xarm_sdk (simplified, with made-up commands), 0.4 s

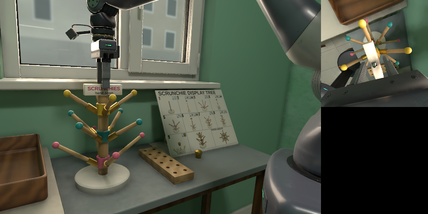R 633 24 308, 0 0 -100, 85 -53 0, 47. Camera 178 498 357, 47 -87 -17, -87 -48 5
arm.set_servo_cartesian([632.8, 23.7, 307.5, -179.9, 0.4, 58.0])
arm.set_gripper_position(367)

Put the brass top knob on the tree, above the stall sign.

arm.set_servo_cartesian([601.2, -32.5, 331.8, -179.9, 0.4, 65.2])
